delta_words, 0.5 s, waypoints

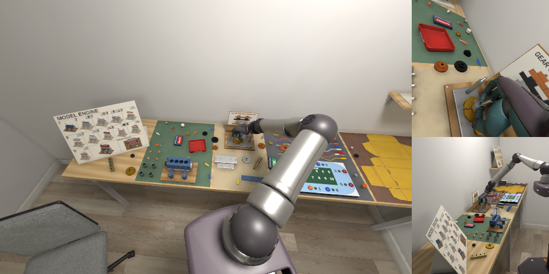R 202 828 657, -2 100 1, -65 -2 76, 6, tips 18 31 106, 18 62 108, 6 44 66, -10 41 59, -21 40 53. Base. Camera 880, 0 78 63, 100 0 0

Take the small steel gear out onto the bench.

R left 5 up 73 near 13 close 6t501509496i501494497m500501497r500501498l500501498 B500500500
